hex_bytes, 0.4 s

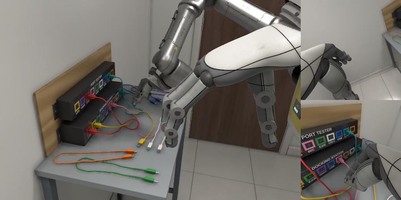R -43 485 921, -56 82 -13, -26 -2 97, 0, tips 17 43 134, 18 57 135, 7 47 77, -11 44 68. L 97 189 286, 0 100 0, 100 0 -9, 104, tips 9 10 133, 25 -112 135, 6 -113 135, -11 -113 131. Base. Camera 585, 2 46 89, 100 -4 0

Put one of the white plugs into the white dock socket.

7285BD743A1280852EFFF7FD7F480A7F08278117FC8008437F97FE838800800800800800800000800800800800800800800800800800800800800800800
